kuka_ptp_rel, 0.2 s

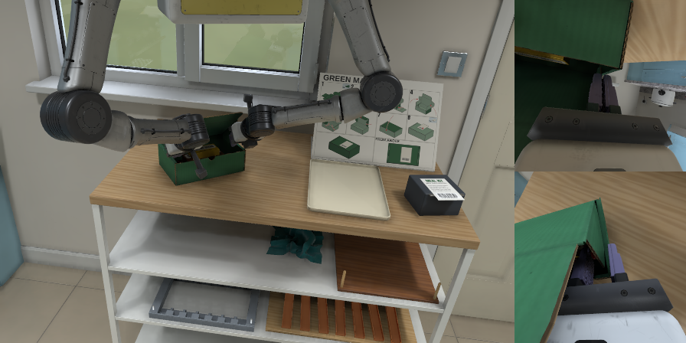R joints -24 28 -56 109 -56 -51 81, 191 -97 104, 75 12 -65, 12 -99 -4, 26. L joints -30 21 -52 108 -65 -62 91, 159 106 104, 75 12 -65, -19 98 -3, 2. Torso joints 759. Base. Camera -960 308 659, 81 -34 -48, -35 -93 6

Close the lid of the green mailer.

R: PTP_REL {A1 -1.50, A2 0.83, A3 -0.07, A4 2.00, A5 -0.66, A6 -0.75, A7 -0.29}
L: PTP_REL {A1 -0.04, A2 -0.03, A3 -0.03, A4 -0.06, A5 -0.05, A6 0.00, A7 0.06}
L: GRIP(0.0)
